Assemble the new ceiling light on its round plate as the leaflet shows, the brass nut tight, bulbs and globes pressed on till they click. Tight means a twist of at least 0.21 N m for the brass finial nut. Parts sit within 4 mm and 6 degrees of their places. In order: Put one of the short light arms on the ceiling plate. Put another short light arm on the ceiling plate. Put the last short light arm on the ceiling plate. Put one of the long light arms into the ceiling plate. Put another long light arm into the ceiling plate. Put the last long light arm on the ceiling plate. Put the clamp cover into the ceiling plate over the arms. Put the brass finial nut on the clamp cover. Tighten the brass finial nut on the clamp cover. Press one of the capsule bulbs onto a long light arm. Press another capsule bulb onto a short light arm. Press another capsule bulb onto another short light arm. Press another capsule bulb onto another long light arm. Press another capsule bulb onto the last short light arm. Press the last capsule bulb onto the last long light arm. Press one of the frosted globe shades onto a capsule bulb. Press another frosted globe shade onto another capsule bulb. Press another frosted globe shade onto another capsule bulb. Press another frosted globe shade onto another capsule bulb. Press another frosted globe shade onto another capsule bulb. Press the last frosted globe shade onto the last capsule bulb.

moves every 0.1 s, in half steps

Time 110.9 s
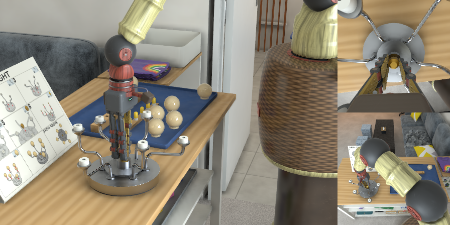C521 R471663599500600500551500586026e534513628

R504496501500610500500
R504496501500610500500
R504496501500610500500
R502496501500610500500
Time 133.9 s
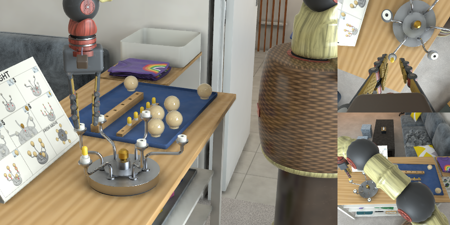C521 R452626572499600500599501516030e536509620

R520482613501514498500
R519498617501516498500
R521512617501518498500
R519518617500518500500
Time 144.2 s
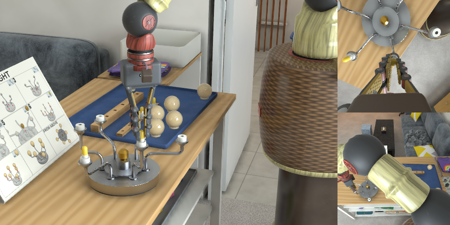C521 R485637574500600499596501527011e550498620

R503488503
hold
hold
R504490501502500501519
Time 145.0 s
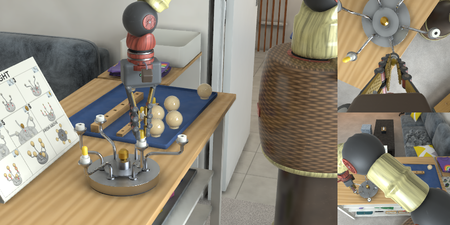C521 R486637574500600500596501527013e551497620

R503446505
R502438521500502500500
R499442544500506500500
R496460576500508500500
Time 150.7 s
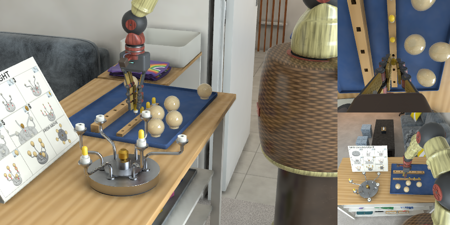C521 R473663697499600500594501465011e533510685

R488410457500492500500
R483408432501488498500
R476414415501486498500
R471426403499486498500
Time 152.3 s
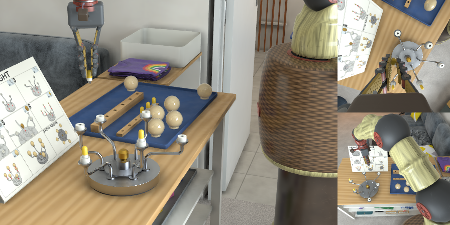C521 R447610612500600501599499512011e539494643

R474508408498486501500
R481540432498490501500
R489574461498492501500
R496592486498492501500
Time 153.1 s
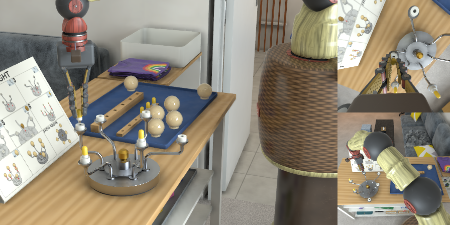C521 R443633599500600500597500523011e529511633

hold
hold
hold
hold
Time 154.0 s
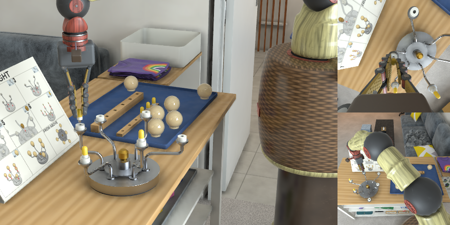C521 R443633599500600500597500522011e529511633

R503504503
R503508503
R503508503
R503510503
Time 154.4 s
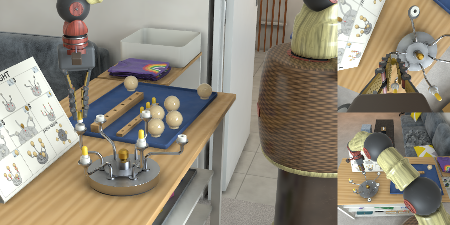C521 R443635599500600500597500522011e529512633

R503512503
R505518504
R507524504
R509532505
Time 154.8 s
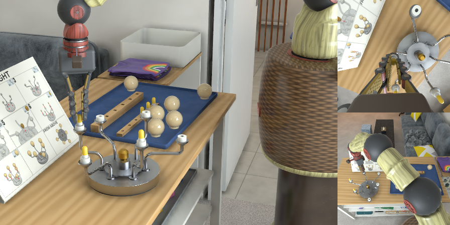C521 R443637599499600499597501522011e528513633

R511538505
R511538505503500497500
R513536506
R511524505
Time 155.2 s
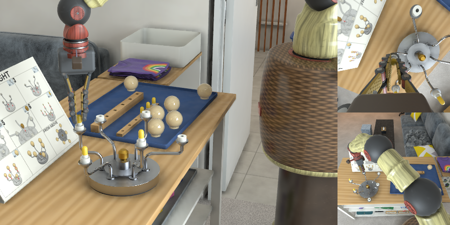C521 R443637599499600500597501523011e527515632

R509510505
R507500504
R507492504
R507490504
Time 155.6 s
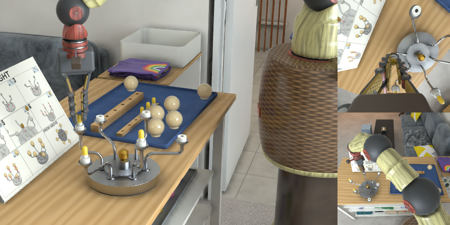C521 R443637599500600500597500523011e528514632

hold
hold
hold
R503492503498500499519
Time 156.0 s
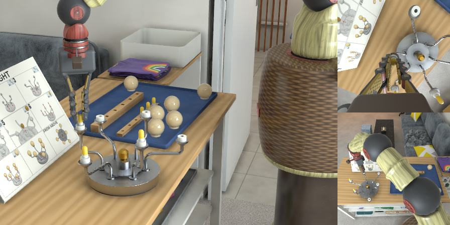C521 R443637599500600500597500523011e529513633

R503494503
hold
R502490501
R502468501
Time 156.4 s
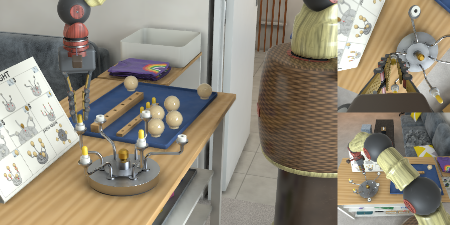C521 R443636599500600500597500523019e529512633

R505446506
R510430522
R518432545500502500500
R527452577
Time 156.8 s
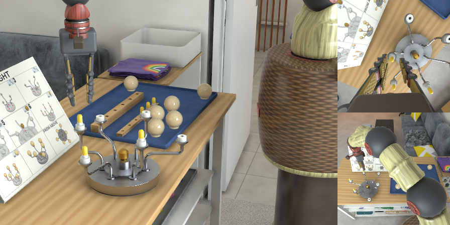C521 R445623604499600500598501522030e533504637

R535482603501504498500
R538508614501504498500
R538524614501504498500
R538532614502504501500
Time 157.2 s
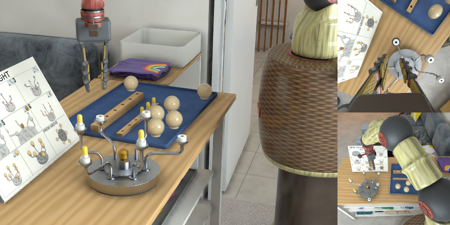C521 R452624627500600499598500519030e538496648

R538532614502506501500
R539532612
R539532612501504498500
R538532614501506498500
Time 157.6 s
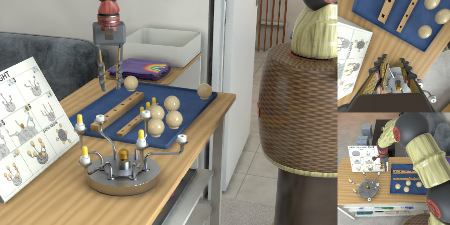C521 R460632652500600499599500516030e539494660

R538532614502506501500
R538532614502506501500
R540532615502506501500
R538532614502504501500
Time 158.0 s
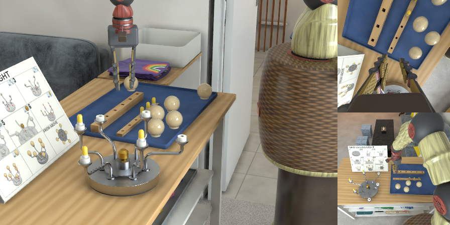C521 R467640677500600499599500511030e541494672

R538534614502504501500
R537538612502504501500
R536546607502504501500
R533562592
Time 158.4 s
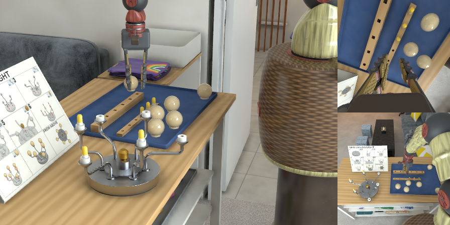C521 R475649701500600499600501508030e540498686

R524574572502502501500
R513568540
R505552512
R501526498502500501500
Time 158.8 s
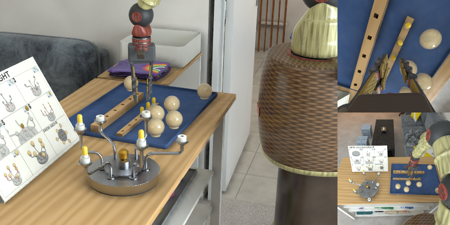C521 R478664712500600499600500507030e536508693

R504506495
hold
hold
hold
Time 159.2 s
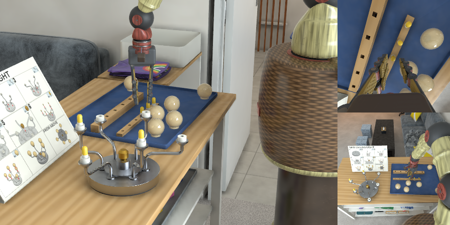C521 R479665711500600500600500507030e535509693

hold
R499498498
R499498496
R501496496
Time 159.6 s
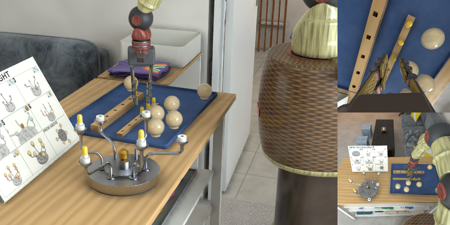C521 R478665711500600500600500507030e535509693

hold
hold
hold
R502514499
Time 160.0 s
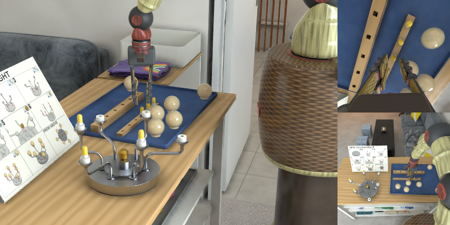C521 R478665711499600500600501507030e535509693

R503530497
R503534497
R501526498
R504514499
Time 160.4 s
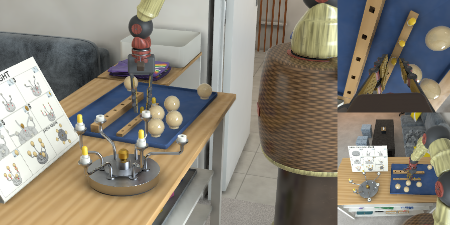C521 R478673710500600500600500507030e532514694

hold
hold
hold
hold
R501498498
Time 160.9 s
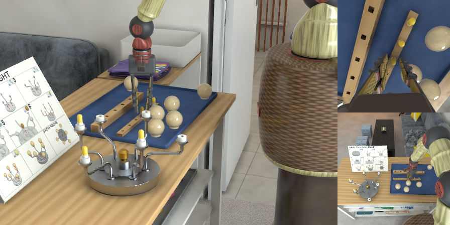C521 R478673711500600500600500507030e532514694

R501498498500500500470
hold
R502498499
hold
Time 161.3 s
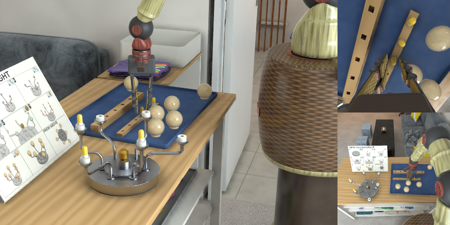C521 R478673710500600500600500507028e532515694

hold
hold
hold
hold
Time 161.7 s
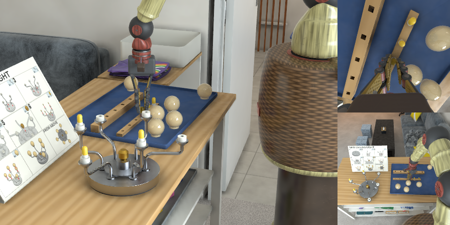C521 R478673710500600500600500507012e532515694

R502488499
R502474499
R504452495
R506432487500496500500
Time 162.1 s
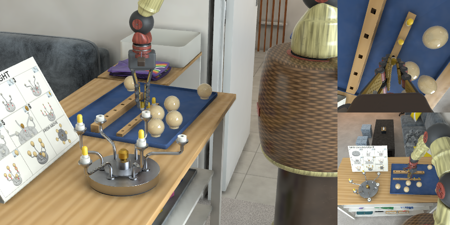C521 R479666710499600500600501508012e534511693

R510418467500492500500
R518412443501486498500
R524416422501484498500
R529428404499482498500
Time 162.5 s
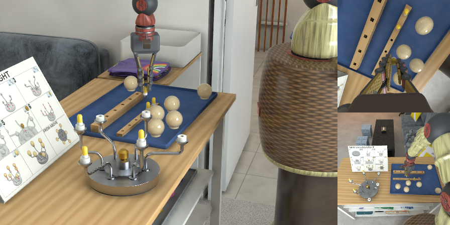C521 R483648696499600501598501518012e543496684

R532440397499480498500
R530448394498478499500
R531452392498476499500
R533452393498476499500
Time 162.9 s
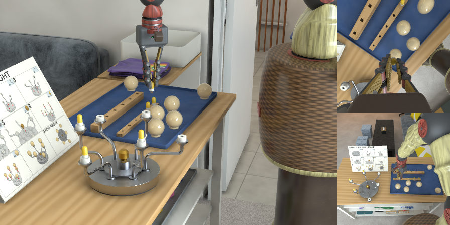C521 R489638673499600501594501535012e552486671

R535452393499476498500
R535452393499474498500
R533452393496474499500
R533452393496474499500
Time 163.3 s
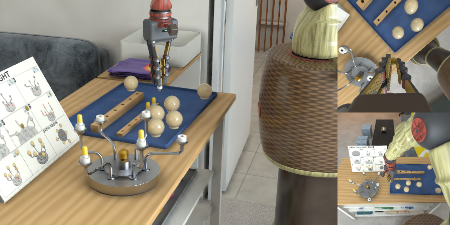C521 R496627650499600501586500552012e562478660

R532454395498474499500
R534454395499474498500
R535456393499476498500
R534462389496476499500
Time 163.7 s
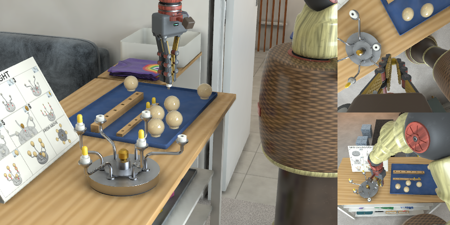C521 R503618626499600501574500567012e571473651

R534474389496476499500
R534486389498478499500
R531510399498482499500
R525538418498484499500
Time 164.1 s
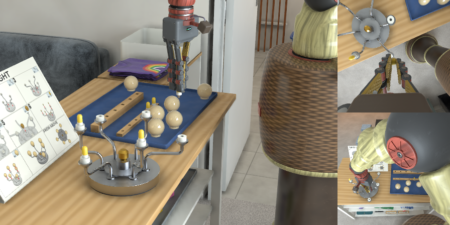C521 R510618603499600501563500577012e574473642

R516568446496486499500
R508588475496488499500
R504590495498490499500
R501570502498494501500
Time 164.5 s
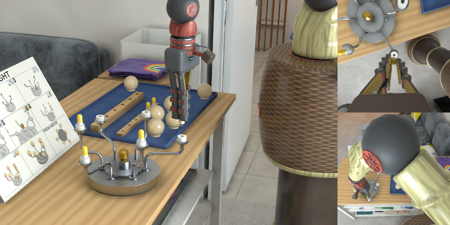C521 R511636598500600500556499583012e566483633

R503540503
R505514504
hold
hold
